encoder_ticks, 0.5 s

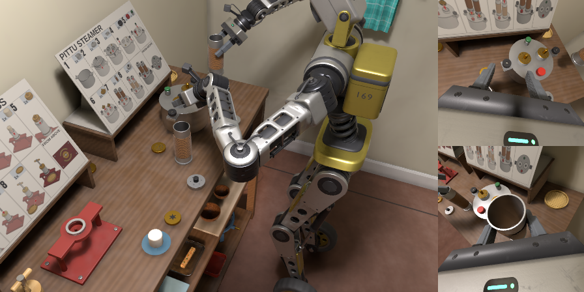R joints 99 57 -102 118 -107 35 26, 500 -107 227, 55 56 -62, 71 -70 0, 57. L joints 63 69 -63 129 -126 57 41, 478 196 206, 69 -31 -66, -41 -91 0, 65. Torso joints 455. Base. Camera -80 1208 1051, 29 -68 -68, -92 -40 1
3178,2702,891,3393,825,2444,2341,57,2767,2829,1326,3517,610,2696,2513,65,455,0,0,2048

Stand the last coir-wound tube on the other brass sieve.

3216,2486,930,3133,931,2489,2311,47,2682,3098,1305,3549,765,2412,2296,88,456,0,0,2048
